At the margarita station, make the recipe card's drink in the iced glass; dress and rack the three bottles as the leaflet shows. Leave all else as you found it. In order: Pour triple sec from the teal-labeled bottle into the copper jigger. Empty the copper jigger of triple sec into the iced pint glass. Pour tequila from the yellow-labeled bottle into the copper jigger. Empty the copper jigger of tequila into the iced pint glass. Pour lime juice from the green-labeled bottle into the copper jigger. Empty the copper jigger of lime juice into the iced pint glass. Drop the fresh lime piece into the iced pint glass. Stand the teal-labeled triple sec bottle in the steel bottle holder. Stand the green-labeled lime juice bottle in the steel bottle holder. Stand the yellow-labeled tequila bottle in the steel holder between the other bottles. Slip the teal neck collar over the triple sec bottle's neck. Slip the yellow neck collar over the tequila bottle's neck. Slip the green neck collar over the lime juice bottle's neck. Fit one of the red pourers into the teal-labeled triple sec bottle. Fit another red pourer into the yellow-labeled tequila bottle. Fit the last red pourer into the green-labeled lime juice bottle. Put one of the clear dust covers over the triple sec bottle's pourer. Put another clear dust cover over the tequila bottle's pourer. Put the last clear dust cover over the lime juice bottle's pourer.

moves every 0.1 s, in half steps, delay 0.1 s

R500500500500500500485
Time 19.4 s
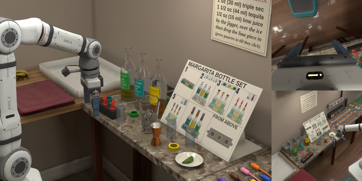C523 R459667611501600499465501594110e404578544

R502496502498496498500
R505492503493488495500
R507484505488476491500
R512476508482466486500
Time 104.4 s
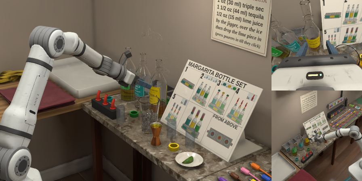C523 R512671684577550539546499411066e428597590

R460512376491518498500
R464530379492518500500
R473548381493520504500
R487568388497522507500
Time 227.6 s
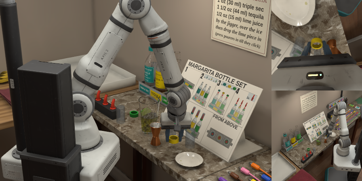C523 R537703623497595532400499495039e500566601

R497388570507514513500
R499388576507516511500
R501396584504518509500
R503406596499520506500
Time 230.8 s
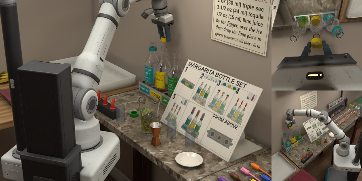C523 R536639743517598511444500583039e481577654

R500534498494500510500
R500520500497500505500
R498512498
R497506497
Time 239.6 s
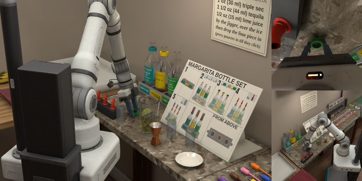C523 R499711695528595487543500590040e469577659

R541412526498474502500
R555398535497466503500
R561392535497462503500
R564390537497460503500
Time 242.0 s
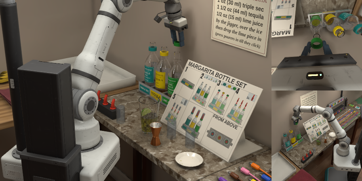C523 R550639722517598511444500583040e483570642

R500536500494500510500
R500522498
R500510498
R495506497
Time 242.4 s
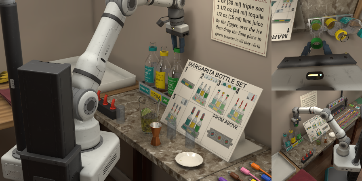C523 R550646722511599507444500583040e487574646

R493504495
R495504495502500498500
R497504497505500493500
R500508500509500486500
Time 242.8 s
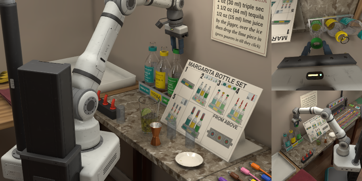C523 R549647722512599508444500583040e487573645

R500510500512500481500
R500506500509500488500
R500502500505500495500
hold
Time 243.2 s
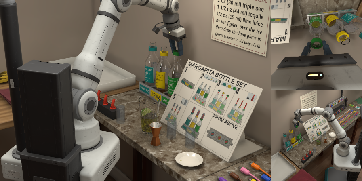C523 R549648722521597514444500583040e483570642

hold
R500508498502500498500
R500518498503500495500
R500528500503500495500
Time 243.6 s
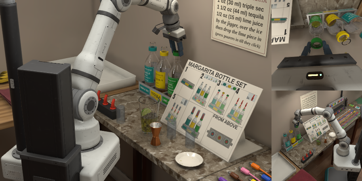C523 R549650722523596516444500583040e483570641

R500530500
R502526500
R500518500
hold
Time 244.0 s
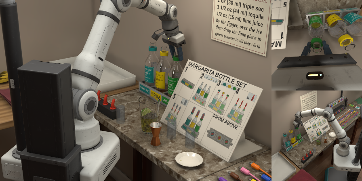C523 R549655722524596517444500583040e483570642

hold
R500504500500500500500
hold
hold
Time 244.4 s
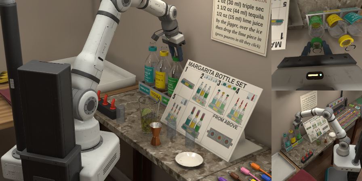C523 R549655722525595517444500583040e483570642

R500500500500500500500
hold
hold
hold
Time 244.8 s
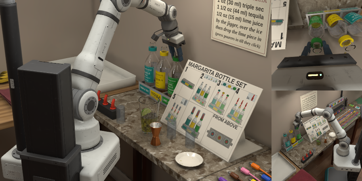C523 R549655722525595517444500583040e482570642

R500500500500500500512
hold
hold
hold
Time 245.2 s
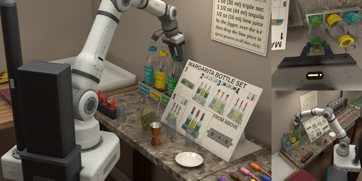C523 R549655722525595517444500583048e482570642

hold
hold
R500482500
R498464498500500502495
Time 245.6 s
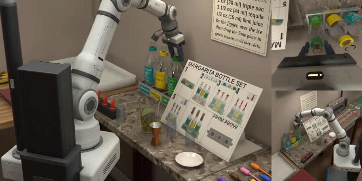C523 R549655722525595517444500583052e482570642

R483448496498500500500
R459452491496500501500
R423478487494498501495
R392510484492496502500
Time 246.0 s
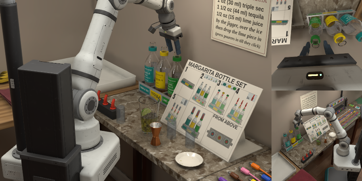C523 R544646721525596515444501583043e479567639

R378536487490496502495
R375548493493494504500
R378558497495494505495
R380564496497494507500
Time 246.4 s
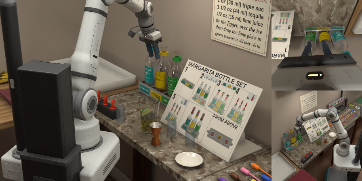C523 R519654719523597511441505580033e469563636

R381564498497494507500
R381564498497492505500
R381564498497492505500
R380566496499492506500
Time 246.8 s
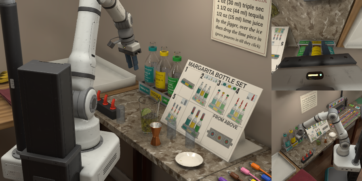C523 R495667718519598510437504577032e462562637

R382566496499494506500
R384564496501494506500
R388560495501492506500
R398556494501492506500
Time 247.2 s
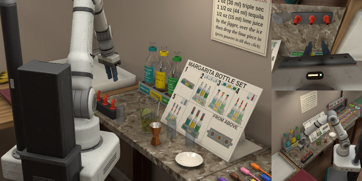C523 R471680718515598511433502574032e455563641

R421542497
R449528499500498502500
R475514498500498502500
hold
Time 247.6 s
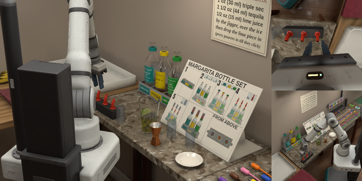C523 R457688717513598512431501572032e449565645

hold
hold
hold
hold
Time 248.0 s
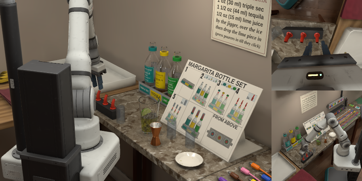C523 R456688717512598512430500572032e449565645

R500514502
R498532502
R498552502
R498558502
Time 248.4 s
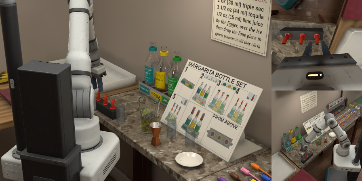C523 R456691717512598512430500572032e449566647

R500552500
R500540500
R500522500
hold
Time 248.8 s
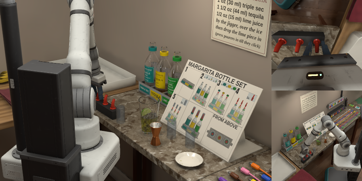C523 R456702718512598512430500572032e449571654

hold
R500498498500500500468
hold
hold
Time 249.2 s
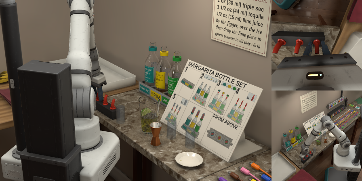C523 R456703718512598512430500572027e449571655

hold
hold
hold
hold
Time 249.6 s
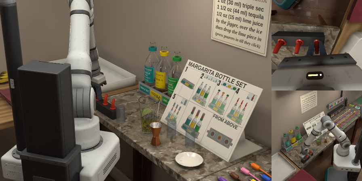C523 R456703718512598512430500572016e449571655

hold
R500480500
R502458502
R510432508
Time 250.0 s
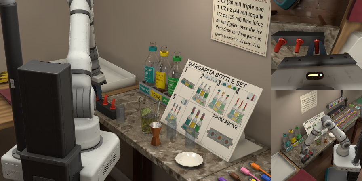C523 R456700718512598512430500572015e449571654

R524418517498500500500
R550414538496502499500
R572420553496502499500
R584424563496504501500
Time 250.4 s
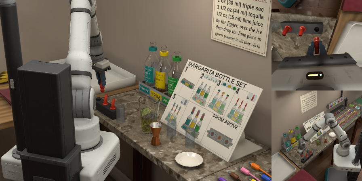C523 R463684723513599511431501572015e451566647

R586424563496502501500
R586422563496502501500
R588422562
R588424562498500500500
